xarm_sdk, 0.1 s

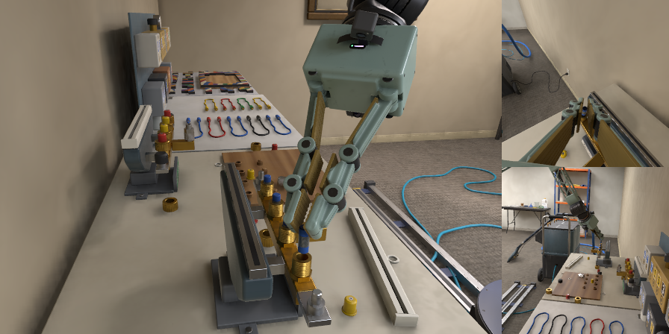R 1001 335 183, 48 57 -67, 77 -64 0, 10. Base. Camera 1117 659 379, -15 -91 -39, -99 16 1
arm.set_servo_cartesian([1001.4, 334.8, 182.5, -179.9, -48.1, 50.2])
arm.set_gripper_position(50)
base.move(0.0, 0.0, 0.0)

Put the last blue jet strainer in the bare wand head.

arm.set_servo_cartesian([1000.5, 333.8, 179.6, -179.9, -48.1, 50.2])
arm.set_gripper_position(40)
base.move(0.0, -0.2, 0.0)
